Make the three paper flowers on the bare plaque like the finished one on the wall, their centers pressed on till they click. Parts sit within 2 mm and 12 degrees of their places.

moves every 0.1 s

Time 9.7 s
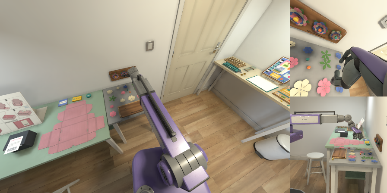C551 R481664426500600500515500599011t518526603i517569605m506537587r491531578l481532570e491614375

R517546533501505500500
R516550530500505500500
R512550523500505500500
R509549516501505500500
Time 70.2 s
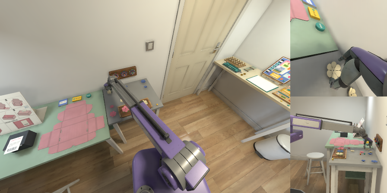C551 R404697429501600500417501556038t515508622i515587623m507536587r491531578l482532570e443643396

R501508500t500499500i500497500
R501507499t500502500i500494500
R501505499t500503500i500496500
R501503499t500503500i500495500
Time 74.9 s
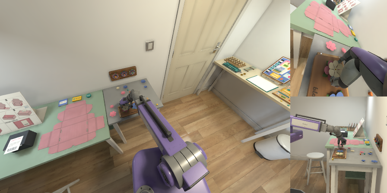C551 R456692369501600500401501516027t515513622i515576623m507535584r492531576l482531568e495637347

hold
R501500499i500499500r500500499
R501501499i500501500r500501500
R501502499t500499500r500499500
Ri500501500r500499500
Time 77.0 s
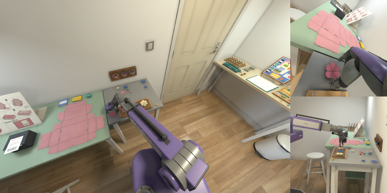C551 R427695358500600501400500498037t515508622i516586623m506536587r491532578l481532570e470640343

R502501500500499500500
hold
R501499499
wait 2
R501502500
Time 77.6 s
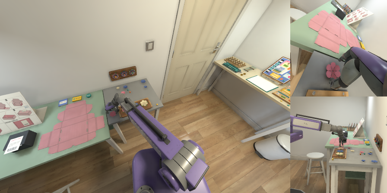C551 R427695358500600500400500497037t515508622i516586623m506536587r491532578l481532570e470640343

R501505500
R501508500
R501509500i499498500
R501508500t500503500i499494500
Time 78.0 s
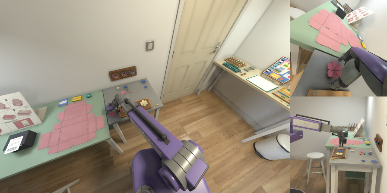C551 R427698358500600500400500497037t515508622i515586623m506536587r491532578l481532570e470643344

R501506500i500496500
R500503500t500503500i500495500
R500502499t500502500i500493500
Rt500503500
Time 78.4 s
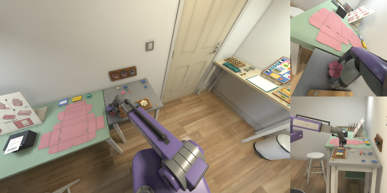C551 R427700358500600500400500497031t515511622i515579623m506536587r491532578l481532570e470644344

Rt500504500i500494500
R501500500t501502500i500499500
Rm500500499r500499499l501500499
Rm500500498r500499498
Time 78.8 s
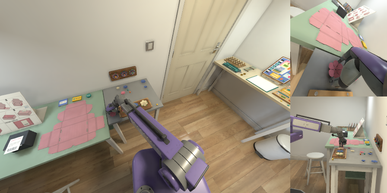C551 R427700358501600500400501497030t515511622i515577623m506536586r491531578l482532570e470644344

hold
R501495500l501500499
R501488500t500501499r500500498
R504477501500501501500m500499499
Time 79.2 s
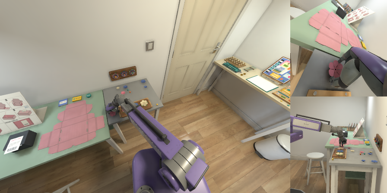C551 R427698358500600500400500497029t515512622i515577623m506536585r491531576l482532568e470643344

R510468504500502501500
R521466509500503500500
R531470515500504500500i500498500
R541480519499505500500
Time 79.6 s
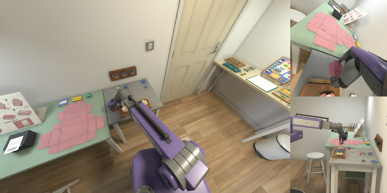C551 R436686363500600500400500501029t515512622i515576623m506535584r491531576l482532568e477633345

R546489522499505500500
R549495523500504500500
R550498523500504499500
R550499523500504499500
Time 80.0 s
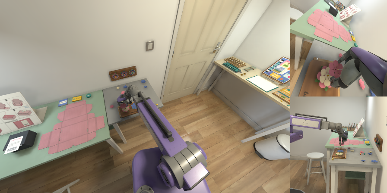C551 R454684371500600500400500507028t515512622i515576623m506535584r491531576l482532568e492631350

R549500523500504499500
R545500521501505500500
R540500519501505500500
R530499513
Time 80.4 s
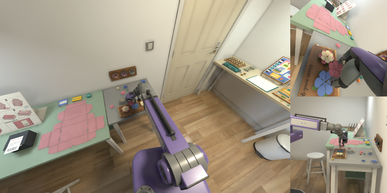C551 R469684379499600500401499513028t515512622i515576623m506535584r491531576l482532568e506631355

R519499509500502499500
R509499504
hold
hold
R501499499
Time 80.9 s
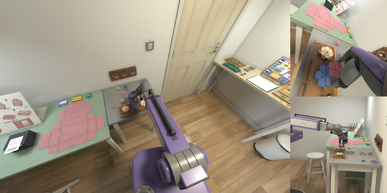C551 R474684381500600500401500515028t515512622i515576623m506535584r491531576l482532568e510631357

hold
R504501497
R508505493
R510508490
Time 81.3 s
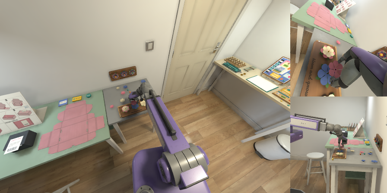C551 R476685379500600500401500515028t515512622i515576623m506535584r491531576l482532568e511632356

R508508492
R505508495
R503508498
R502508499
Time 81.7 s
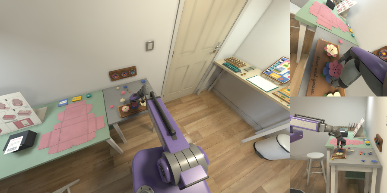C551 R478689378500600500401500515028t515512622i515576623m506535584r491531576l482532568e513634353

R501507500
R501507500
R501506500
R501504500
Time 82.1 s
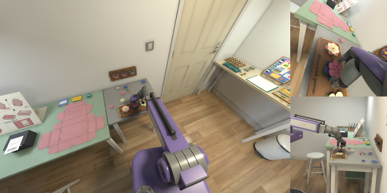C551 R478692378500600500401500515028t515512622i515576623m506535584r491531576l482532568e513637354

hold
R500500499
hold
hold
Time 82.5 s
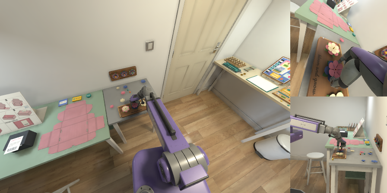C551 R478692378500600500401500515028t515512622i515576623m506535584r491531576l482532568e513637353

R501501500i500499500
R501502500
Rt500499500i500501500r500500501l500500501
Rr500501500l501500500
Rt500499500i500501500r500500499l501500500
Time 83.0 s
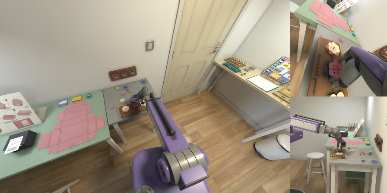C551 R478693378500600500401500515030t515511622i515577623m506535584r491531576l482532568e513638354

Rr500500499l500500499
R501493500t500498500i500502500
R502488502500501500500t500495500i500506500l500500501
R504485512500504500500t500495500i500509499m500501501r500500501
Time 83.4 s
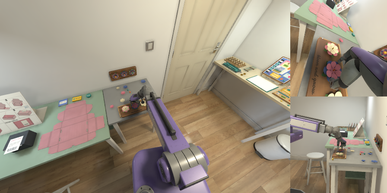C551 R478690378500600500401500516035t515507622i515581623m506535584r491531576l481532568e513636354

R506488524500508500500t500497500m500501502r500500502
R508492536500513500500t500500501i500504500l501501502
R509496544500517500500t500502500
R510498546500520500500m500500501
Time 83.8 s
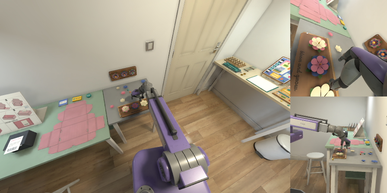C551 R481688393500600499406501534039t515507622i516587623m506536586r491531578l482532570e514634362

R511499546501521500500t500502500l500500501
R511499546501521500500
R510499546501520500500
R510499546501520500500
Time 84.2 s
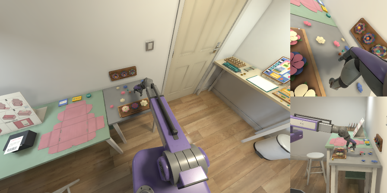C551 R485687411500600499419501558038t515508622i516587623m506536586r491531578l482532570e515634373

R510499546501521500500
R511499546501521500500
R510499546501521500500
R510499546501521500500
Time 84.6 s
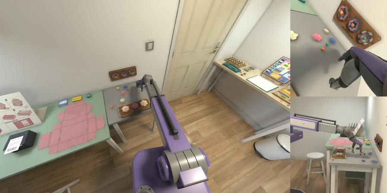C551 R488687427500600499435501576038t515508622i516587623m506536586r491531578l482532570e514634384

R510499546501521500500
R510499546501521499500
R510500545501520499500
R510501546501521500500
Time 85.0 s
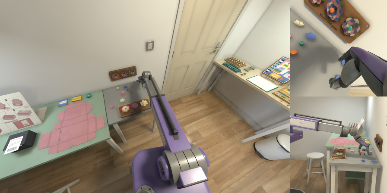C551 R492688445500600499459501591038t515508622i516587623m506536586r491531578l482532570e512634397

R510502546501521500500
R510504545501521499500
R509506544501520499500
R508510539501519500500
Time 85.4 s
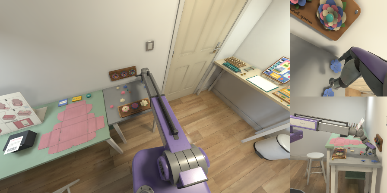C551 R496690463500600499486501599038t515508622i516587623m506536586r491531578l482532570e509636412

R507512532501517500500
R505513520501513499500
R502511509501508499500
R501507502501504500500
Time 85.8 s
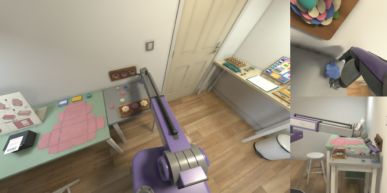C551 R497695473500600500505500600038t515508622i516587623m506536586r491531578l482532570e505641420

hold
hold
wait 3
R500498499
hold
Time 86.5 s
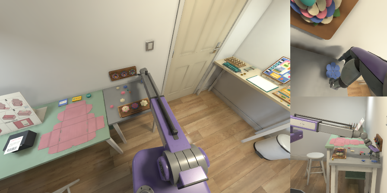C551 R497696473500600500505500600038t515508622i516587623m506536586r491531578l482532570e505642420

hold
hold
R501502499
R501505499
R501508499
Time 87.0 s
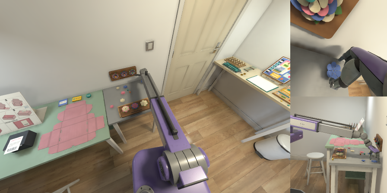C551 R497697473500600500505500600038t515508622i516587623m506536586r491531578l482532570e505643420

R501509499i499498500
R501508499t500503500i499494500
R501505499i500496500
R501503500t500503500i500495500
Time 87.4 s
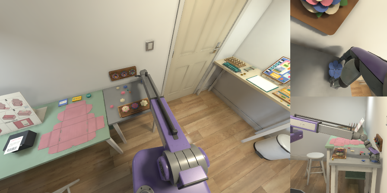C551 R497700473500600500505500600033t515510622i515582623m506536586r491531578l482532570e505646420

Rt500502500i500494500
R501500499t500502500i500493500
R501500499t500504500i500494500
Rt500501500i500498500
R501500499500500500500m500500499r500500498l501500500
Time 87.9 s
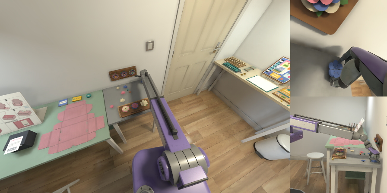C551 R497700473500600500505500600029t515512622i515576623m506536586r491531578l482532570e505646421

Rl501500499
R501499499m500500498r500499498
R500494499r500499498
R500486499
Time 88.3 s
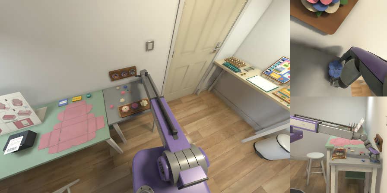C551 R497700473500600500505500600029t515512622i515577623m506536585r491531577l482532569e505646421

R500473494500496500500m500499499
R501465487500491500500
R501466478500486500500
R501474469500482500500
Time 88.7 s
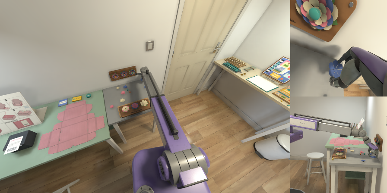C551 R497690470500600500498500600029t515512622i515577623m506535584r491531577l482532569e508636416

R500482463500480500500
R501489459500480500500
R501494457500480500500
R501498457499480501500
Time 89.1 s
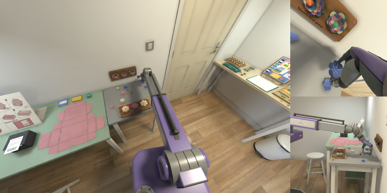C551 R497684453501600501469500595029t515512622i515576623m506535584r491531577l482532569e514631403

R500499457499479501500
R500499457499479500500t499502500i500498500
R500500456499479500500
R501500457499480500500
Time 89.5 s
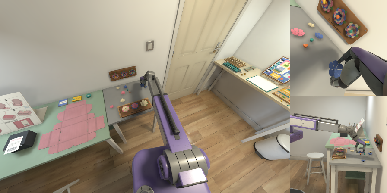C551 R497684437501600500443500582028t515512622i515576623m506535584r491531577l482532569e519631391

R501500457499480501500
R501500457499480501500t501501499
R500500457499480500500
R500500457500480500500
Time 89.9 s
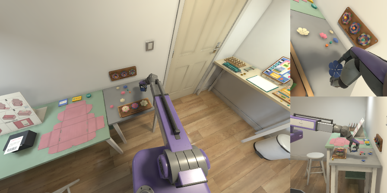C551 R497684420500600500423500564028t515512622i515576623m506535584r491531577l482532569e524631380

R500500457499479500500
R501500457499479500500
R501499458499480500500
R500499458499480500500t499501500
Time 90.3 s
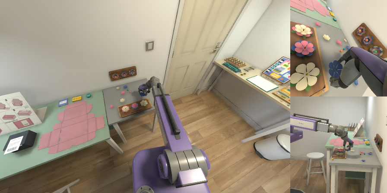C551 R496684404501600501409500541028t515513622i515576623m506535584r491531577l482532569e526631370

R500500462499481500500
R501500469499483500500
R501500478499487500500
R501500486499492500500
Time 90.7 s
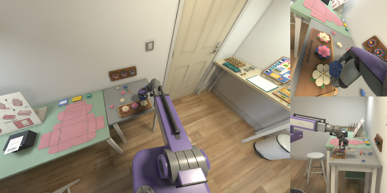C551 R496684392500600501402500520028t515513622i515576623m506535584r491531577l482532569e527631364

R501500493499496500500t500501500
hold
hold
Rt501500500
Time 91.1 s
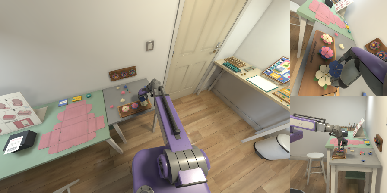C551 R496684389500600501401500515027t515513622i515576623m506535584r491531577l482532569e527631364

hold
R503501497
R508504492t500501500
R510507490
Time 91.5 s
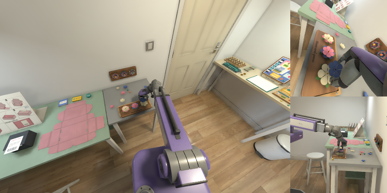C551 R497685388500600500401500515028t515512622i515576623m506535584r491531577l482532569e528631363

R508509492499501500500
R505509496
R503509498
R501508499i500498500
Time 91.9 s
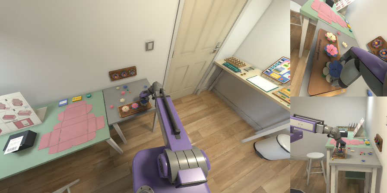C551 R500689386500600499401500516027t515513622i515576623m506535584r491531577l482532569e530634361

R500507500
R500506500
R501506499
R501505499
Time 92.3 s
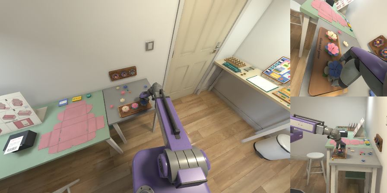C551 R499692386500600499401501516027t515513622i515576623m506535584r491531577l482532569e530637361

hold
hold
hold
R501500500i500499500
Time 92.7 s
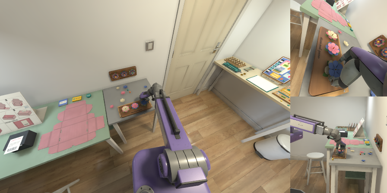C551 R499692386500600499401501516027t515513622i515576623m506535584r491531577l482532569e530637361

R501502500i500501500r500500501
Rt500499500r500500501
Ri500501500r500500499
R500499499t500498500i500501500r500500499
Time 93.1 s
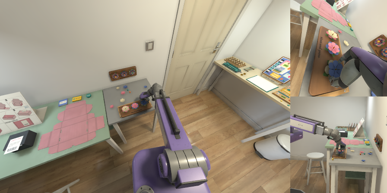C551 R500693386500600499401501516029t515512622i515577623m506535584r492531577l482532569e530638361

R500498499t500498500i500502500
R501493499t500495500i500505500
R500489500t500499500i500504500m500501502r500500501l500500501
R492487505501501500500t500502500
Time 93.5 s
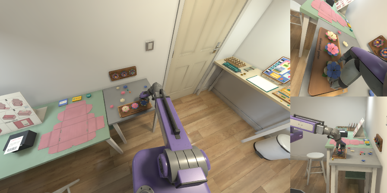C551 R499690386501600500401501516034t515509622i515581623m506535585r492531578l482532569e530636361

R482488511t500504500m500501502l500500502
R470492519500502500500t500504500
R461495526500503501500m500500501
R455497530500503501500
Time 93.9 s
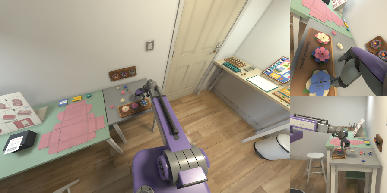C551 R489688393501600500402501519031t515513622i515582623m506536586r492531578l482532570e521634367

R454498530500503501500
R453499530500504500500
R454500530501504500500
R453500531501503501500
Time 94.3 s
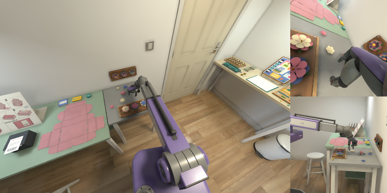C551 R468687407501600499403501524030t515513622i515582623m506536586r492531578l482532570e505634379

R454501530501503501500
R454503530501503501500
R455505530501504501500
R458509528501504501500
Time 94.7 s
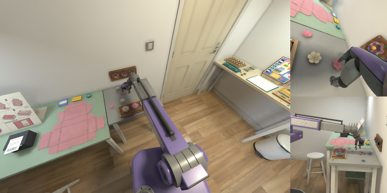C551 R450689419501600500404501528030t515513622i515582623m506536586r492531578l482532570e489635390

R463513524501503501500
R477514515500502501500
R489513507500502500500
R497507502
